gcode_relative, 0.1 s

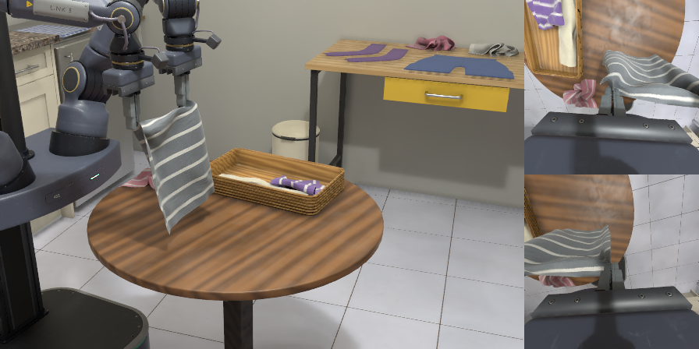R 449 -103 302, 0 0 -100, 0 -100 0, 2. L 451 85 303, 0 0 -100, 0 -100 0, 2. Camera 1275 -1134 731, -42 82 -39, 89 45 0

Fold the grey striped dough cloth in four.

T1 G91 G1 X0.0 Y0.0 Z0.0 A0.0 B0.0 C0.0 S0.0
T2 G91 G1 X0.0 Y0.0 Z0.0 A0.0 B0.0 C0.0 S0.0
